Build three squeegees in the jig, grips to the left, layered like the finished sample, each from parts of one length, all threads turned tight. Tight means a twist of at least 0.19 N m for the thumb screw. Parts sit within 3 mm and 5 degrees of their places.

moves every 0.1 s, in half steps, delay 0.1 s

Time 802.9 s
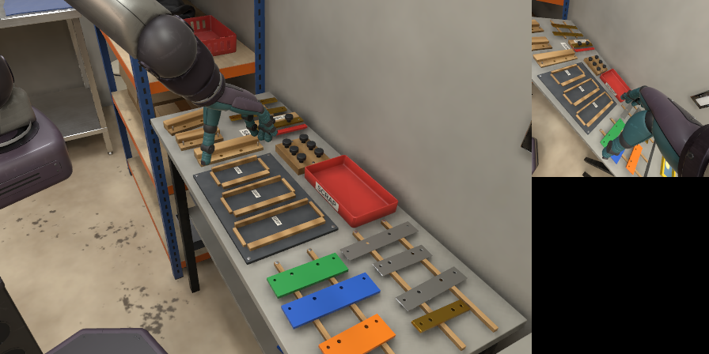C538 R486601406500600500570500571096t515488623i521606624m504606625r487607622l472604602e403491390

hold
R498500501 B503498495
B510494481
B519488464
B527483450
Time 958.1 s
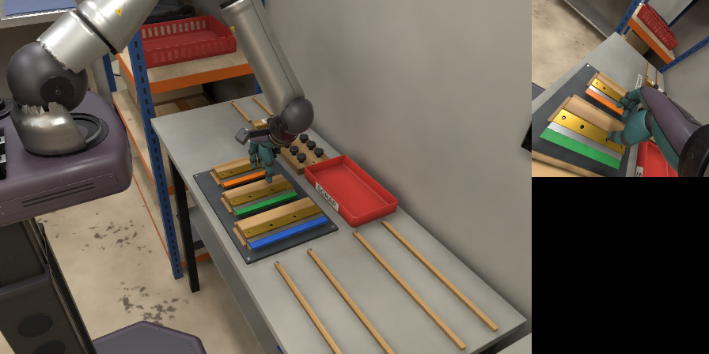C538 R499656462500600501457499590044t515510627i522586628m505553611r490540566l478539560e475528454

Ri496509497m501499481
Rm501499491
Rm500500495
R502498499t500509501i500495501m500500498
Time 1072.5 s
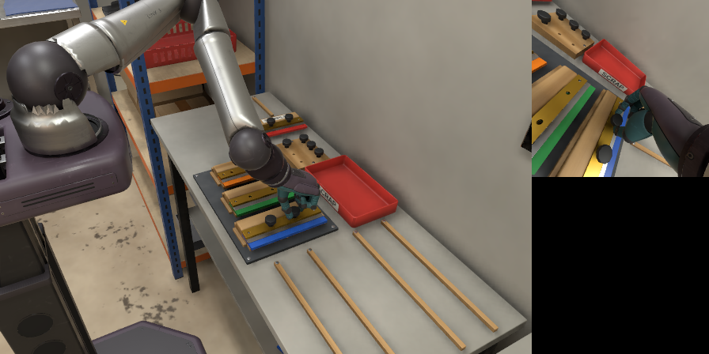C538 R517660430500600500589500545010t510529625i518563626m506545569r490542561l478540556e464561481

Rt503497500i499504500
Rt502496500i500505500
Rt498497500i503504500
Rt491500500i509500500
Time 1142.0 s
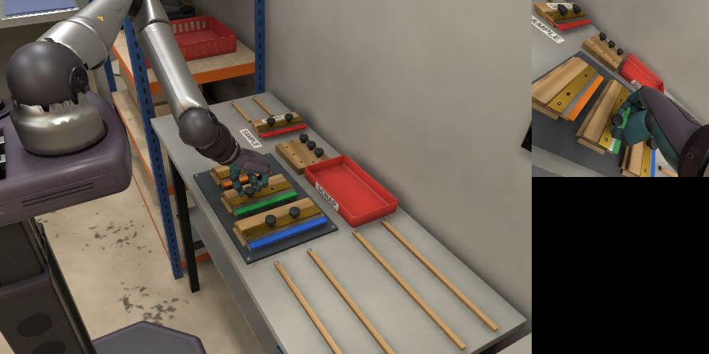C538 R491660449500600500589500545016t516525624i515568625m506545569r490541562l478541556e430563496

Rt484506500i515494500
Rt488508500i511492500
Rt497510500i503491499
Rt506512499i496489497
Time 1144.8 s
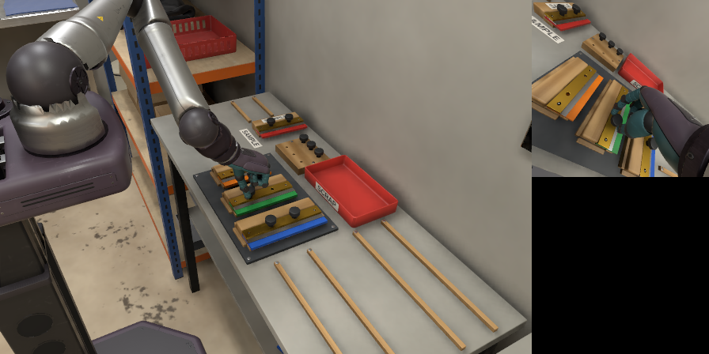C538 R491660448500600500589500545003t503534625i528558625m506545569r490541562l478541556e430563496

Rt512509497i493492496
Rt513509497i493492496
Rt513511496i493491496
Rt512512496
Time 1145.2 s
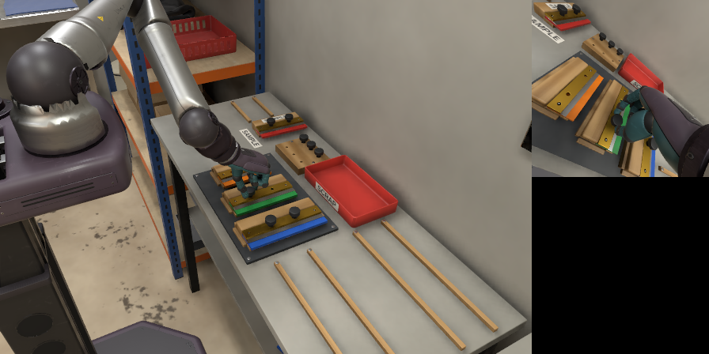C538 R491660448500600500589500545008t508530625i521562625m506545569r490541562l478541556e430563496

Rt510513496i497489496
Rt505500500i497501500
Rt504498500i498503500
Rt503496499i499505500
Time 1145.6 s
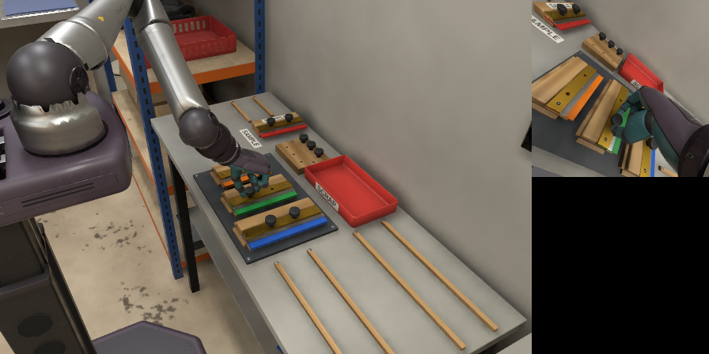C538 R491660448500600500589500545012t514528625i515564625m506545569r490541562l478541556e430563496

R499500498t500497500i501504500
Rt493499500i507502500
Rt486503500i513497500
Rt484507500i515493500
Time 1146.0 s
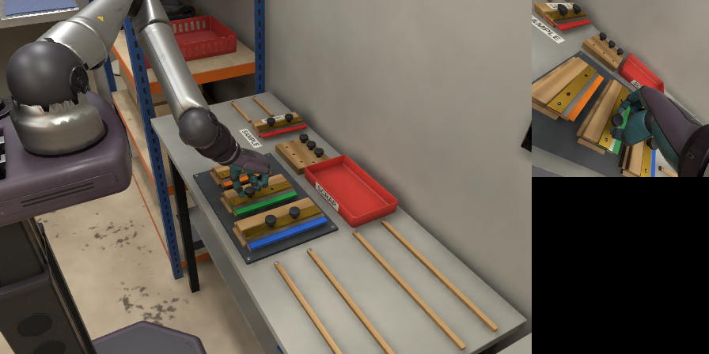C538 R491660449500600500589500545017t512524625i519568625m506545569r490541562l478541556e430563496

Rt489509500i509492500
Rt498510500i501491499
Rt507512499i495488497
Rt510513498i493487496
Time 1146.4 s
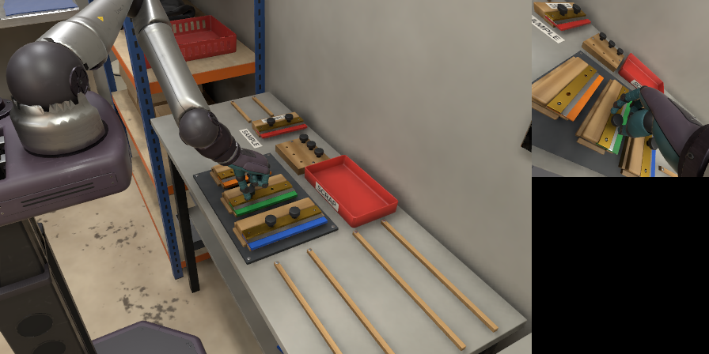C538 R491660449500600500589500545003t500534625i530559625m506545569r490541562l478541556e430563496

Rt511507499i494491497
Rt511507499
Rt512507499i495492497
Rt512508498i494492496
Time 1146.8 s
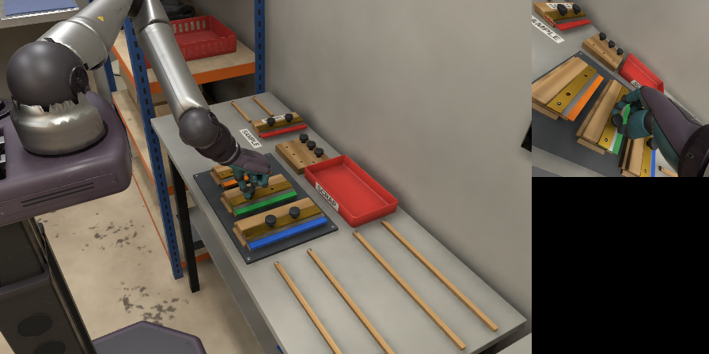C538 R491660449500600500589500545003t503534625i527558625m506545569r490541562l478541556e430563496

Rt513509497i493492496
Rt513510497i493491496
Rt513511496i495490496
Ri496489496
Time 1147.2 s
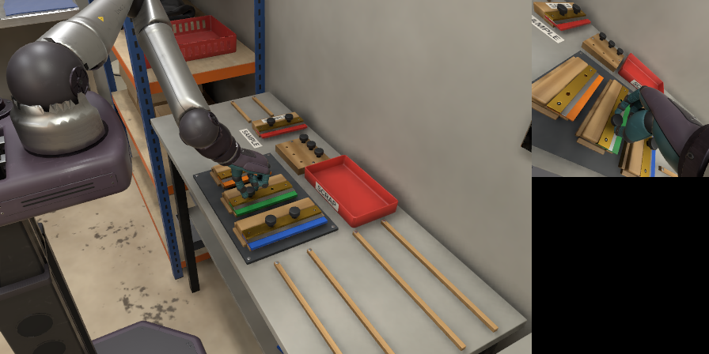C538 R491660448500600500589500545009t509529625i520563625m506545569r490541562l478541556e430563496

Rt509514496
Rt504499500i498502500
Rt502496499i499505500
Rt501496500
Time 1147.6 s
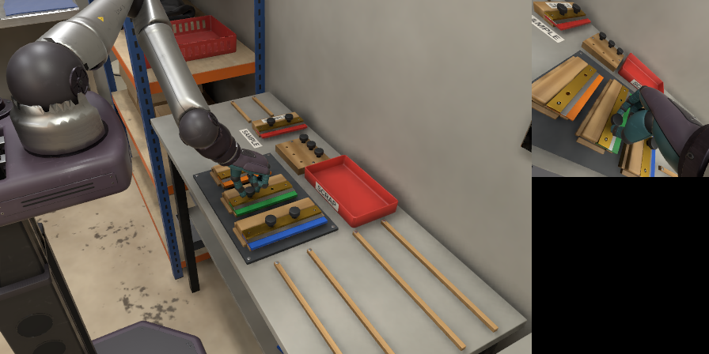C538 R491660448500600500589500545012t515527625i515565625m506545569r490541562l478541556e430563496

Rt496498500i504503500
Rt489501500i511499500
Rt484506500i515495500
Rt486508500i513493500
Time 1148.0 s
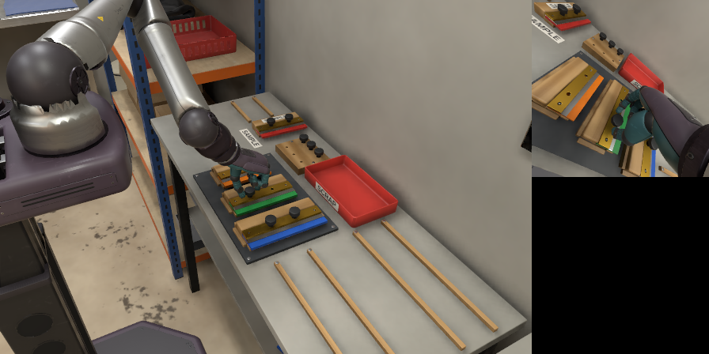C538 R491660449500600500589500545016t509525625i522567625m506545569r490541562l478541556e430563496

Rt495509500i505492500
Rt504511499i497489498
Rt510513499i493487497
Rt511508499
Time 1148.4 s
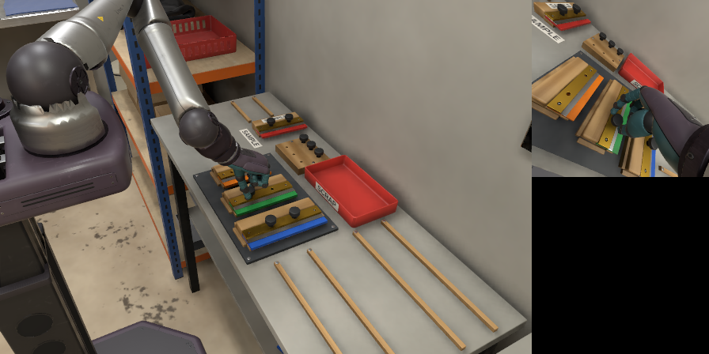C538 R491660449500600500589500545001t501535625i529558625m506545569r490541562l478541556e430563496

Rt511507499i495492497
Rt511507499i494492497
Rt512508498i494492496
Rt512509498i493492496
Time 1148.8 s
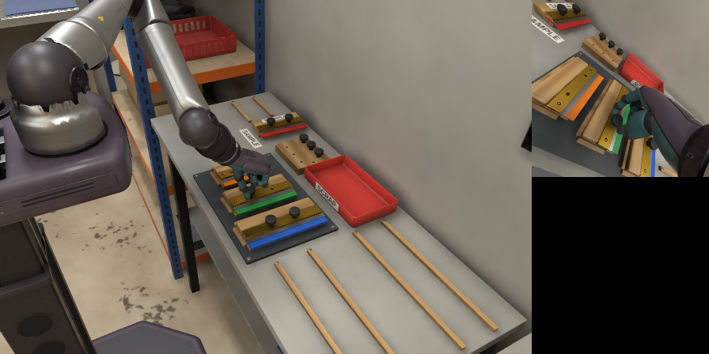C538 R491660449500600500589500545004t504533625i527559626m506545569r490541562l478541556e430563496

Rt513510497i494491496
Rt513511496i494490496
Rt512512496i495489496
hold
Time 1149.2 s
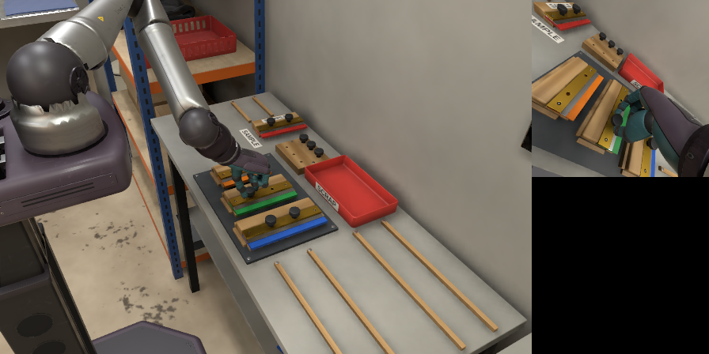C538 R491660448500600500589500545010t510529625i519563626m506545569r490541562l478541556e430563496

Rt505500500i497501500
Rt503498500i498504500
Rt502496500i499505500
Rt499497500i502504500
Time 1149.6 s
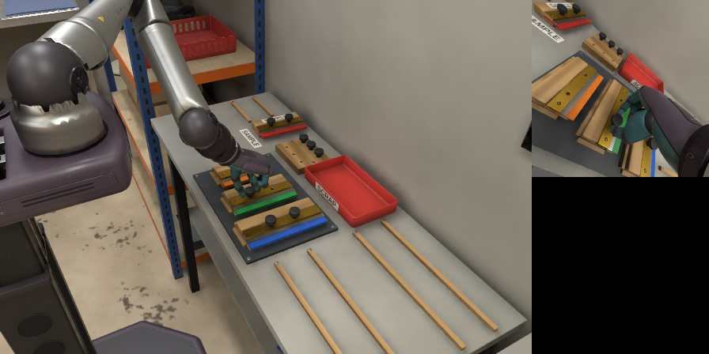C538 R491660448500600500589500545014t515526625i515565626m506545569r490541562l478541556e430563496

Rt491500500i508501500
Rt485504500i513496500
Rt484508500i514493500
Rt491509499i508492499
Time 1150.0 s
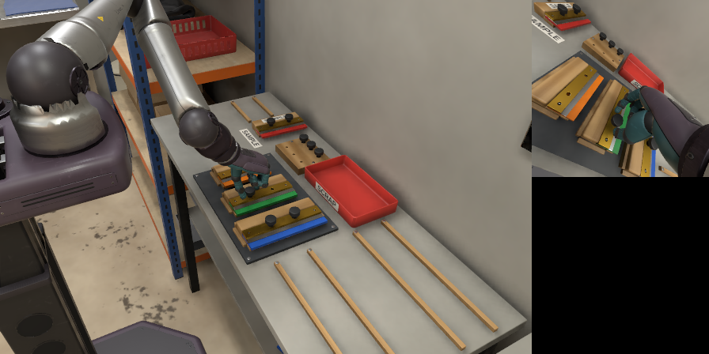C538 R491660449500600500589500545014t505526625i525566626m506545569r490541562l478541556e430563496

Rt501511499i500491498
Rt509512499i494488497
Rt510512499i493488497
Rt511507500i495492498
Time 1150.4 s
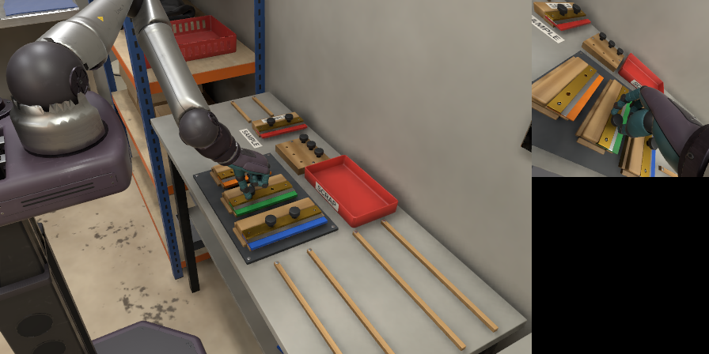C538 R491660448500600500589500545001t501535625i528558625m506545569r490541562l478541556e430563496

Rt511507499i495492497
Rt512507498i495492496
Rt513508497i494492496
Rt513509497i494491496
